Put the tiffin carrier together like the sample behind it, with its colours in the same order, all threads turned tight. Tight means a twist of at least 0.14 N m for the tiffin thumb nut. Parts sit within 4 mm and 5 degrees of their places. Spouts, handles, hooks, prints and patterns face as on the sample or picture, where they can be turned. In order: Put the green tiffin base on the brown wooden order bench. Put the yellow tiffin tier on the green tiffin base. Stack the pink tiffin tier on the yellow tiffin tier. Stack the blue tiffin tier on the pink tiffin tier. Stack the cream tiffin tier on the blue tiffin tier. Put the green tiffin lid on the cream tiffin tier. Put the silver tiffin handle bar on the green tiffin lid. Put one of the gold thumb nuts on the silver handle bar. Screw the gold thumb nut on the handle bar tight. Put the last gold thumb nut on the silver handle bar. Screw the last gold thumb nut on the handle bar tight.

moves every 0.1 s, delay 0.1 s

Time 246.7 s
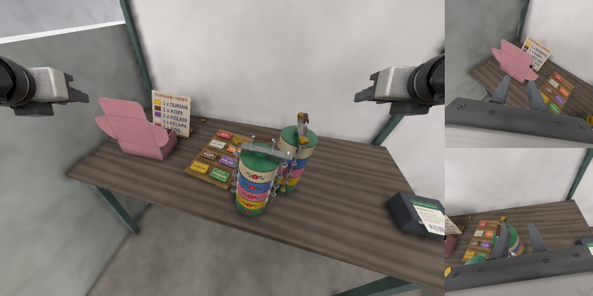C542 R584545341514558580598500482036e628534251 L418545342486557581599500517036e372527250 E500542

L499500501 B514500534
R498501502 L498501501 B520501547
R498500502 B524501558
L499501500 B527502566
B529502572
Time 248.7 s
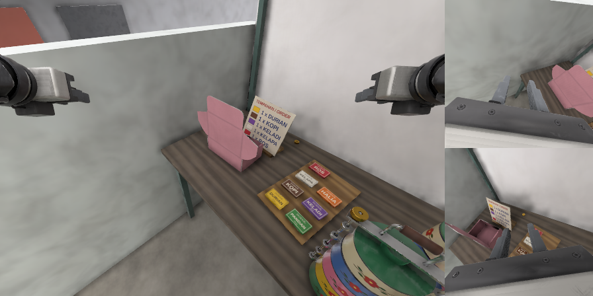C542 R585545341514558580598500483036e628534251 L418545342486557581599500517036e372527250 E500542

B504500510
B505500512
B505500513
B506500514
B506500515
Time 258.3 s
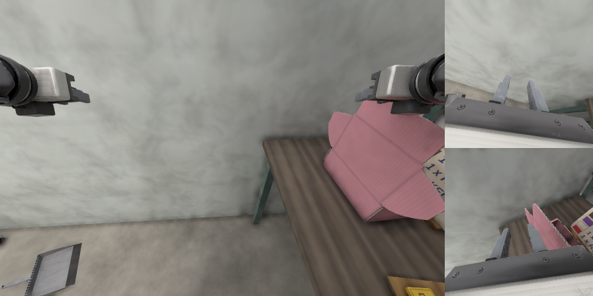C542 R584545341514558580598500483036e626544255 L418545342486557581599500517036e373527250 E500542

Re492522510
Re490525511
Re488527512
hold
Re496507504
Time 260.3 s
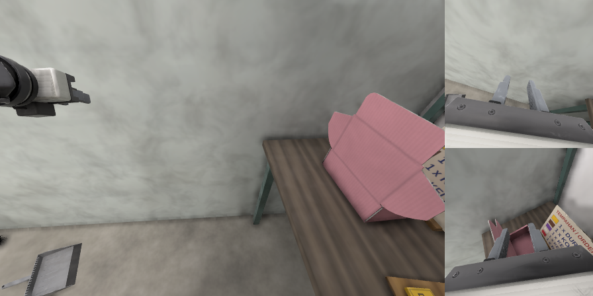C542 R629532324520557579597500475040e624562244 L418546342486557581599500517036e372527250 E500542

R551500481500503499500
R551501481
R550501482500503500500
R550500482
R551500481500503500500
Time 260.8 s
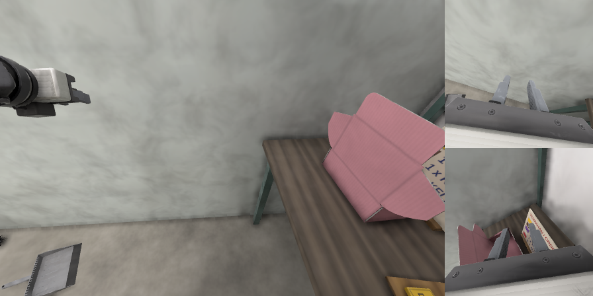C542 R656532314523557579596500472040e623564242 L418546342486557581599500517036e372527250 E500542

R551502481
R550504482499503499500
R549508482499503499500
R548514483500503500500
R545522484500503500500
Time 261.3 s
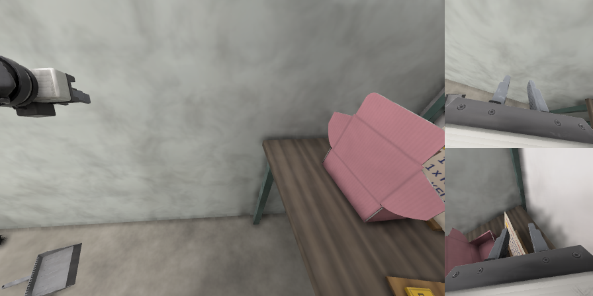C542 R680536305526557578595500468040e626559239 L418546342486557581599500517036e373527250 E500542

R541530485500504500500
R536537487500504500500
R528543490500503500500e494515502
R521548493500503499500
R514551496500503499500
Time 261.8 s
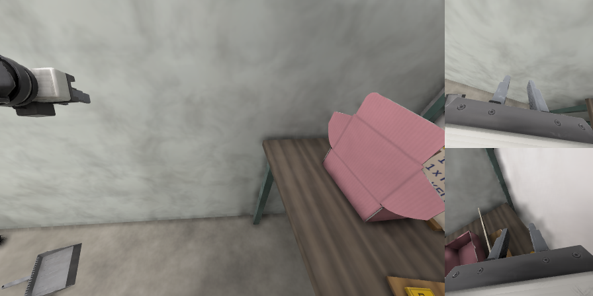C542 R698559298531557576593500463040e623564239 L418545342486558581599500517036e373527250 E500542

R508553497499503500500
R504553498500503500500
R502553500500503500500e484524501
R501553500e484522503
R500552500500502500500
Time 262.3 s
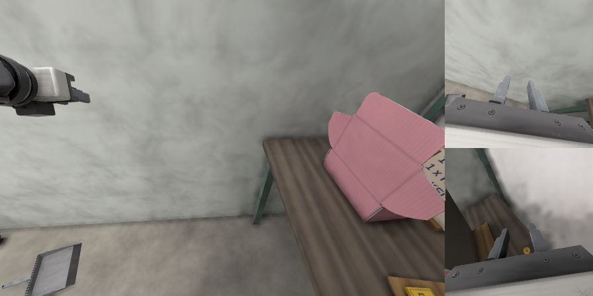C542 R700585298533557575591500459040e616577239 L418546342486557581599500517036e373527250 E500542

R500550500500502500500
R500544500500502500500
R500536500
R500526500500501500500
R500516500
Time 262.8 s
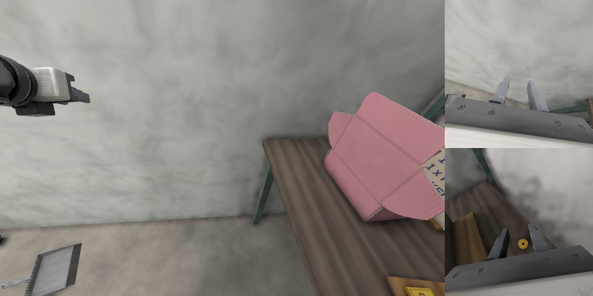C542 R700606298536557574590500457040e611583239 L418545342486557581599500517036e372527250 E500542

R500507500
Re499500504
hold
hold
hold
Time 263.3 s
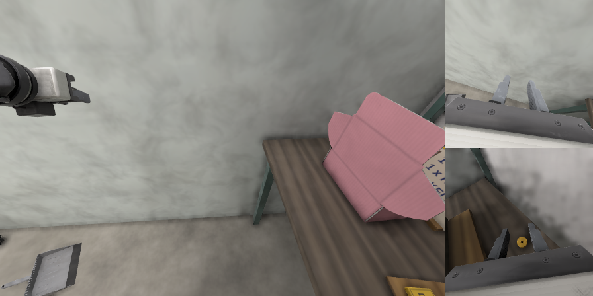C542 R700608298536557574590500456040e611583240 L418546342486557581599500517036e373527250 E500542

R499510500
R497520500499500500500
R497525500
R499522500
R500517500
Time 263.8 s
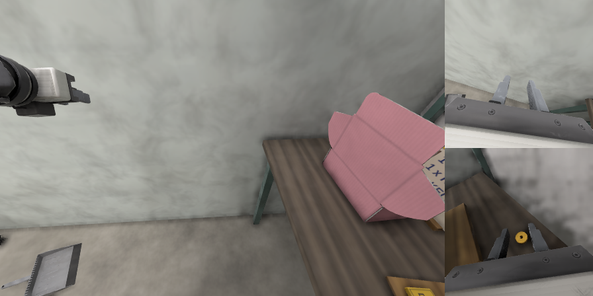C542 R699618298536558573590500456040e610585240 L418546342486558581599500517036e373527250 E500542

R500512500
R500507499
hold
hold
hold
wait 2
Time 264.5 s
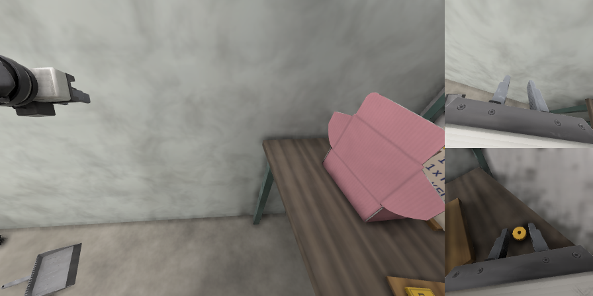C542 R699621297536558573590500456040e610585240 L418546342486557581599500517036e372527250 E500542

R501499500
hold
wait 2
R500500500500500500460
hold
hold
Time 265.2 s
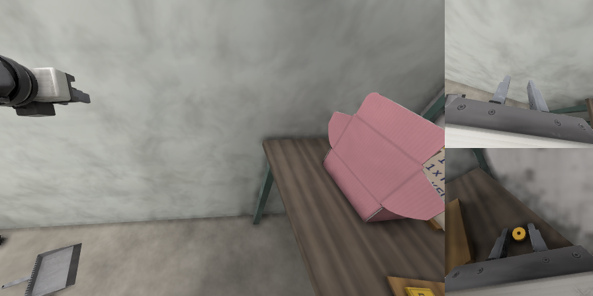C542 R700621297536558573590500456023e610584240 L418546342486557581599500517036e373527250 E500542

hold
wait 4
R500493500
R500481500e499501500
R499466501e500500499
R499453501500499500500e504496497
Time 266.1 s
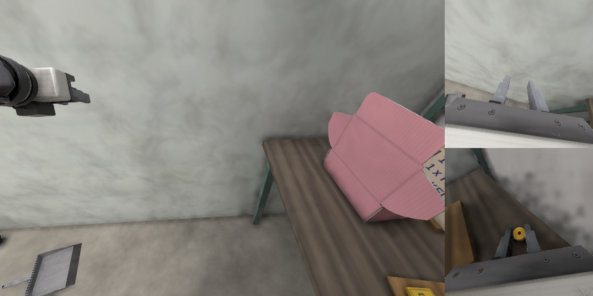C542 R699613298536558573590500456023e610584240 L418546342486558581599500517036e372527250 E500542

R499447501500497500500e509490497
R499445502500496500500e513486498
R499445503500496500500e515482499
R498445503500495500500e516479500
R495445504501495500500e515478501
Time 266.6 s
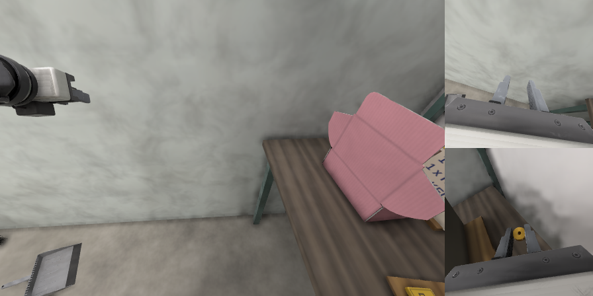C542 R699584299531558575593499462023e616576239 L418545342486557581599500517036e372527250 E500542

R491446505501495500500e513479502
R484448507500495500500e511482502
R477452510500495500500e508487502
R469458512500495500500e504493503
R461464514500495500500
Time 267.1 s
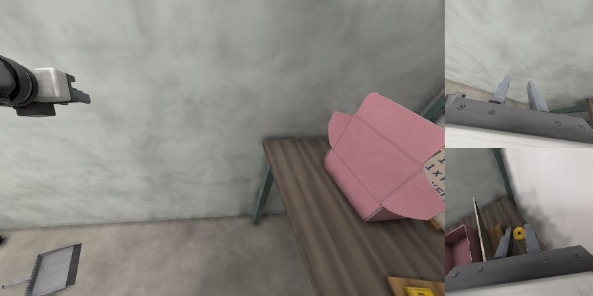C542 R691559302525558578595499470023e621568240 L418546342486558581599500517036e373527250 E500542

R456470516501495501500
R453475517501495501500
R452477517500494500500
R452477517500494500500
R452477517500495500500e500497509
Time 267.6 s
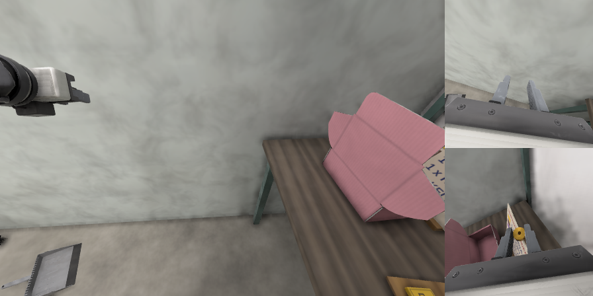C542 R664542312517558580598499480023e621569242 L418546342486557581599500517036e373527250 E500542

R452477517500495501500
R452477518501495501500
R452477517501495500500
R452477517500495500500
R452477517500495500500
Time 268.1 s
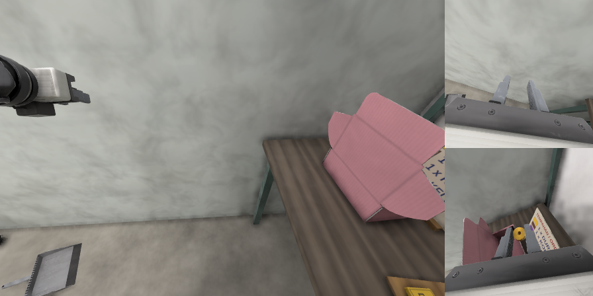C542 R640531320511558581599499487023e623563246 L418546342486557581599500517036e372527250 E500542

R452477517501495500500
R452476517501495501500
R459479515501496501500
R472486510501497500500
R482491507e504482497
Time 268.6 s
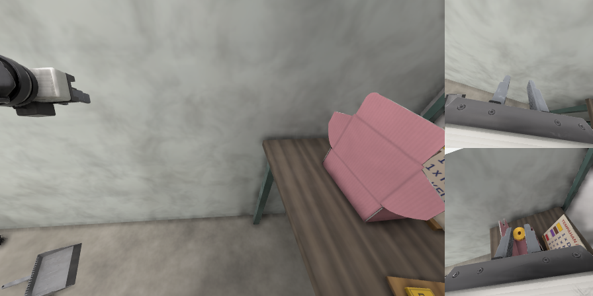C542 R616520329505558581600499494023e628546245 L418546342486557581599500517036e373527250 E500542

R485492506500498501500e504480495
R485492505500498500500e505471487
R485491505501498500500e505452469
R485491505e500435456
R479489507500498501500e492432468
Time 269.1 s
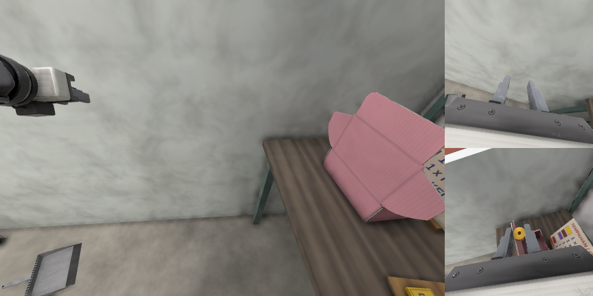C542 R607516332503558582600499497023e630524233 L418545342486557581599500517036e372527250 E500542

R473486510500497500500
R468485512500496500500
R463482513501496500500
R456478515501495500500
R451477517500495500500
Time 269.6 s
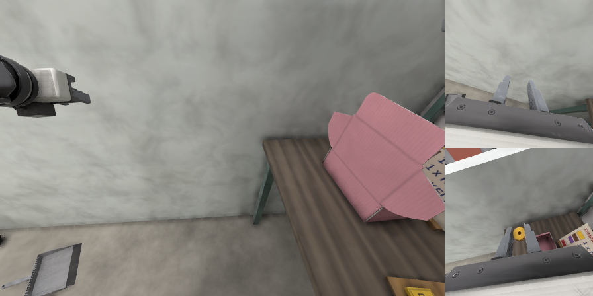C542 R591508338498558582600500502023e621497232 L418546342486557581599500517036e372527250 E500542

R450480516500495500500
R456495509501494500500
R465511501501494501500
R479518496500495501500
R490517495500497500500
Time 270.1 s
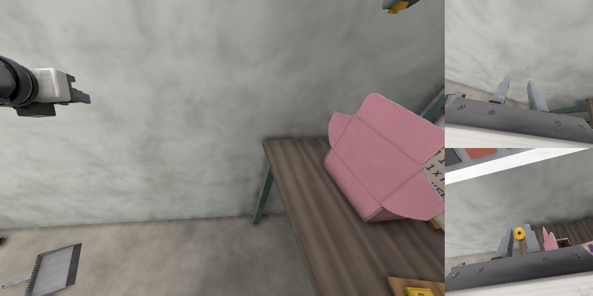C542 R568507342490558581599500513023e613485237 L418546342486558581599500517036e372527250 E500542

R497510496
R500504498
hold
hold
R500499500
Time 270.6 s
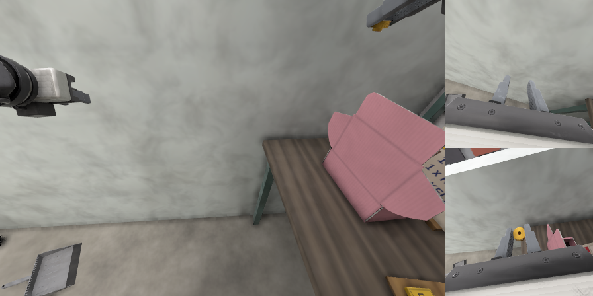C542 R568510341489558581599500514023e613486237 L418546342486557581599500517036e372527250 E500542

R500496500 L500496500
R500490500e501492501 L500490500e500490500
R500482500e502484501 L500482500e500482500
R500477500e500478501 L500477500e500477500
R500475500e499478500 L500475500e500478501
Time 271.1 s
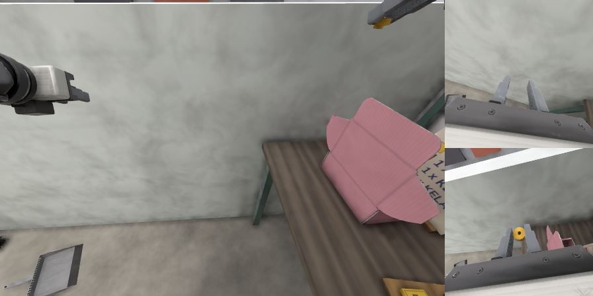C542 R568509341489558581599500514023e614486237 L418545342486557581599500517036e372527250 E500542

R500476500e499479500 L500477500e500479501
R500479500e500480500 L500480500e500480500
R500479500e500480500 L500479500e500480500
R500480500e500480500 L500480500e500480500
R500481500e500480499 L500481500e500480500
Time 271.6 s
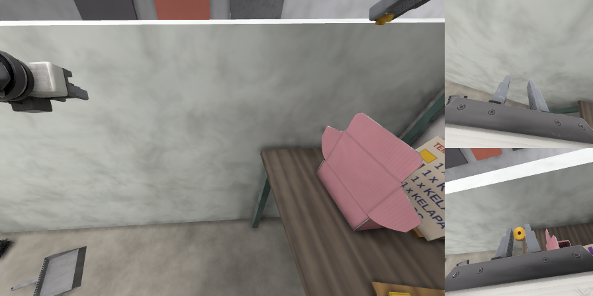C542 R568508341489558581599500514023e613486237 L418544342486558581599500517036e373526251 E500542

R500481500e500480499 L500480500e500480500
R500480500e500480500 L500480500e500480500
R500483500e501481500 L500484500e500481499
R500490500e502485500 L500491500e500485499
hold
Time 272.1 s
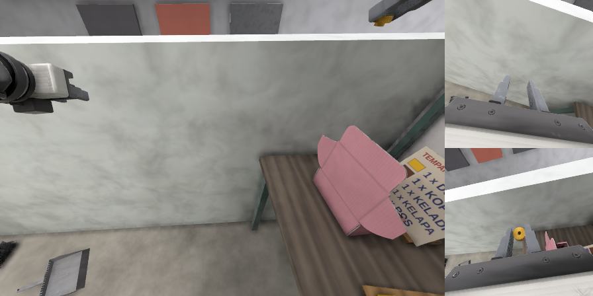C542 R568509341489558581599500514023e614486237 L418545342486558581599500517036e373527250 E500542

hold
R500500500
L500498500
hold
B499500498
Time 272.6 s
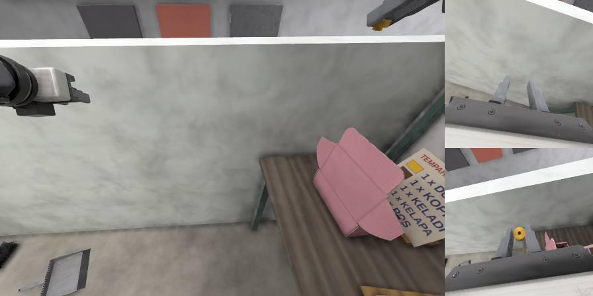C542 R568510341489558581599500514023e614486237 L418545342486558581599500517036e372527250 E500542

B498500494
B495500487
B492500478
R501499499 B488500470
B486501463
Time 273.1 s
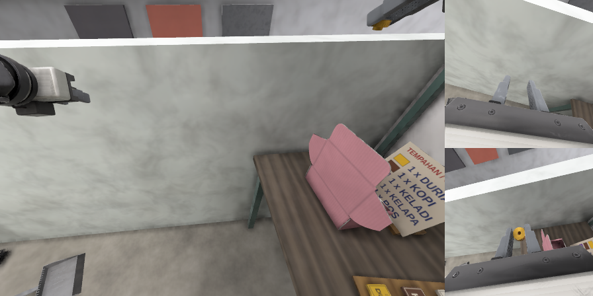C542 R568509341489558581599500514023e614486237 L418546342486558581599500517036e373527250 E500542

L501500500 B483501457
R500500499 B481501450
B479501444
B477501438
B474501433
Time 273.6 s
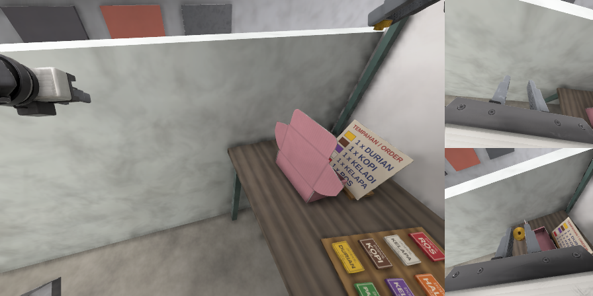C542 R568510341489558581599500514023e613487241 L418546343486558581599500517036e372527249 E500542

L501499500 B472502429
R501499499 B471502425
B471502422
B470502419
B469503418
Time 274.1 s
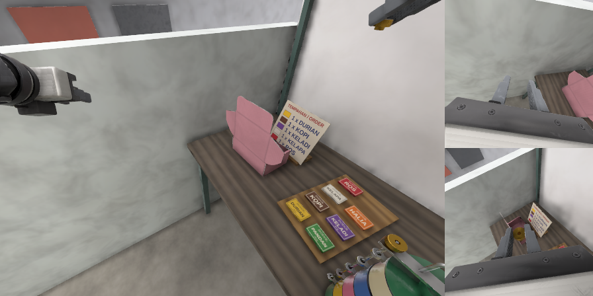C542 R568509341489558581599500514023e614487237 L418545343486558581599500517036e373526251 E500542

B468503417
B468502416
B468502416
B469502418
B470503420
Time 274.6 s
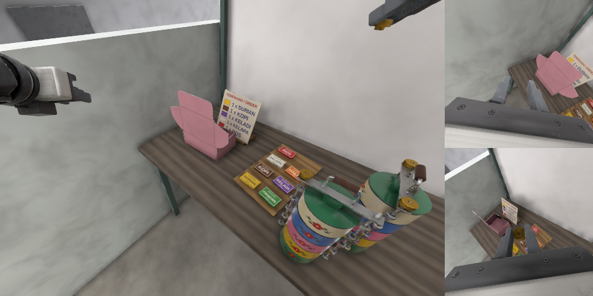C542 R568509341489558581599500514023e613487242 L418545343486558581599500517036e372526249 E500542

B470503422
B471502426
B473501430
B476501434
L499501500 B477501439
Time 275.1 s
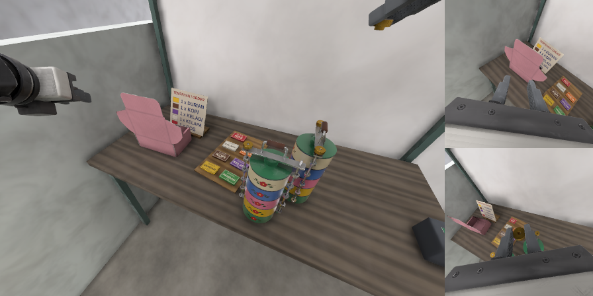C542 R568509341489558581599500514023e614487241 L418545343486558581599500517036e372527249 E500542

B479501445
R499500500 B481501452
B484501458
B487501465
R499500501 L499500500 B490500472
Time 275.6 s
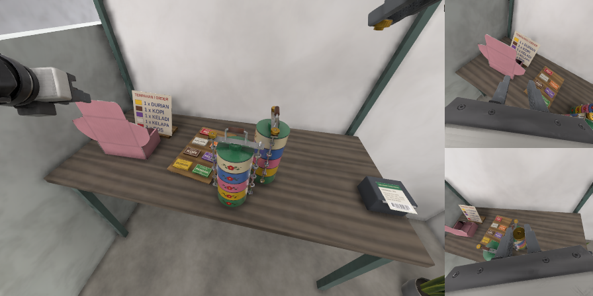C542 R568509341489558581599500514023e614487239 L418546343486557581599500517036e372527250 E500542

B492500480
B495500487
R499500500 L499500500
hold
hold
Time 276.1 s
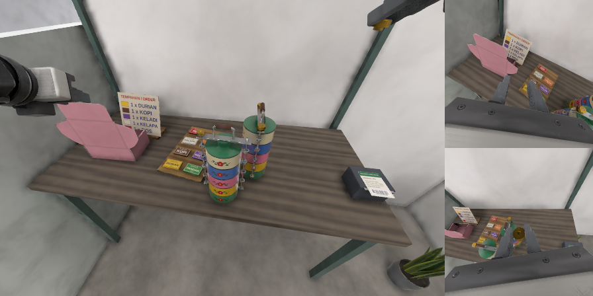C542 R568509341489558581599500514023e614487237 L418546342486558581599500517036e373527250 E500542

hold
hold
R494509499500497500500
R487520499500493500500
R481531499500489500500
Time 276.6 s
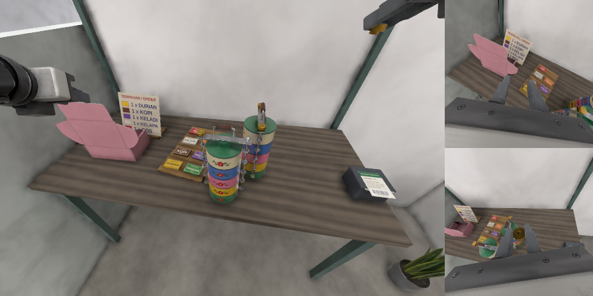C542 R565514341485558580598500518023e615488238 L418545342486557581599500517036e373527250 E500542

R476538499500486500500
R474541498500485500500
R473542498500485500500
R473542497500485500500
R473543497500484500500
